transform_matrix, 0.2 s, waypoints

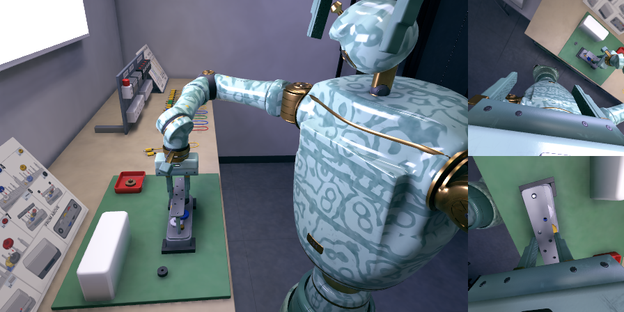R 418 -281 131, 0 0 -100, 94 -35 0, 33. L 299 107 594, 17 0 -99, 0 -100 0, 110. Base. Camera 594 389 631, -40 -78 -48, -90 44 4
right matrix: 0.347 0.938 0.004 0.418 0.938 -0.347 0.000 -0.281 0.001 0.004 -1.000 0.131; gripper: 0.033
left matrix: 0.985 0.004 0.172 0.299 0.004 -1.000 0.000 0.107 0.172 0.000 -0.985 0.594; gripper: 0.110
base: 0.000 0.000 0.000

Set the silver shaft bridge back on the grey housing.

right matrix: 0.347 0.938 0.007 0.417 0.938 -0.347 -0.001 -0.281 0.001 0.007 -1.000 0.126; gripper: 0.023
left matrix: 0.985 0.004 0.172 0.298 0.004 -1.000 0.000 0.107 0.172 0.001 -0.985 0.595
